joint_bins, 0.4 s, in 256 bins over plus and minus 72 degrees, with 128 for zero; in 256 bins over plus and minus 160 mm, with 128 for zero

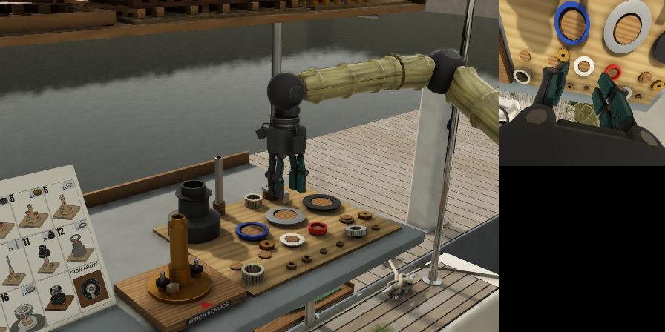R joints 118 43 73 104 -65 -87 -94, 706 -154 156, -7 5 -100, -48 -88 -1, 52. Torso joints 550. Camera 210 1055 684, 42 -84 -34, -89 -45 1

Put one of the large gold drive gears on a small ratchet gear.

133 152 120 145 121 130 156 118 127
